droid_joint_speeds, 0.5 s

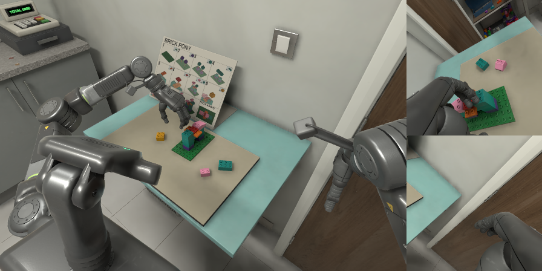R joints 147 65 -79 105 -82 106 -138, 420 -317 296, 0 0 -100, 100 0 0, 96, tips 15 -12 123, 21 106 124, 4 106 125, -13 107 122, -28 104 102. L joints 115 48 -80 82 121 -82 -41, 548 198 130, -1 0 -100, -18 98 0, 49, tips 15 -15 124, 24 -78 125, 7 -79 125, -10 -41 62, -22 -40 56. Torso joints 146. Base. Camera 58 -241 681, 61 39 -69, 53 -85 -1

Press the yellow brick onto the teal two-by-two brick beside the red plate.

[-0.01, 0.01, -0.01, 0.01, 0.00, -0.01, 0.00, 0.00, 0.000, 0.000, 0.000, 0.000, 0.000, 0.000, 0.000, 0.000, 0.000, 0.000, 0.000, 0.000, 0.000, 0.000, 0.000, -0.16, 0.45, -0.05, 0.35, -0.29, 0.33, 0.38, 0.48, 0.000, 0.000, 0.000, 0.000, 0.000, 0.000, 0.000, 0.000, 0.000, 0.000, 0.000, 0.007, -0.001, 0.000, 0.002, 0.004, 0.000, 0.000, 0.000]
